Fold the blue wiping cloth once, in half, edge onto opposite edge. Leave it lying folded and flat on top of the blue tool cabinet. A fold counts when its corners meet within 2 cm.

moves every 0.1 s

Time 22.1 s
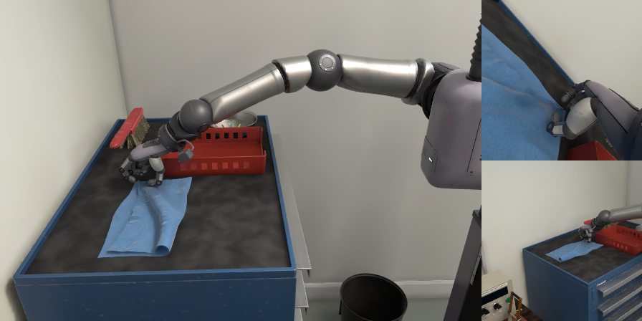C528 R439618448480598497402480504015t514520591i514559592m506536562r491534555e540565476

R499491500
hold
hold
hold
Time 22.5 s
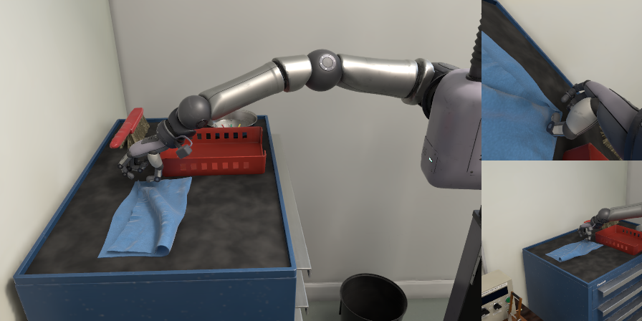C528 R439616448480598497402480504015t514520591i514559592m506536562r491534555e540565475

hold
R498502500500500502500
R496505500500500504500
R495508500
R495508501
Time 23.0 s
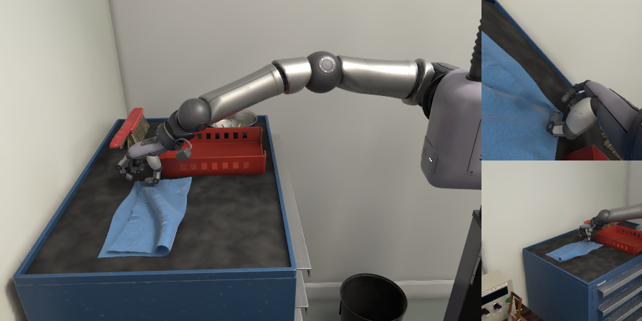C528 R438618448477597497403477504015t514520591i514559592m506536562r491534555e540566475

R495505503
R495502504
R494500506
R493499506
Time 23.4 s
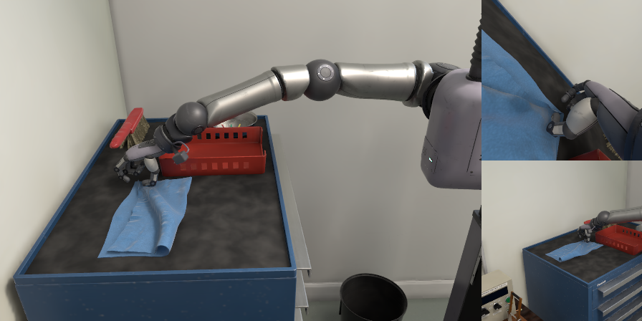C528 R436619449477597497403477504015t514520591i514559592m506536562r491534555e539570474

R493499507
R494499507
R496497506
R498494504
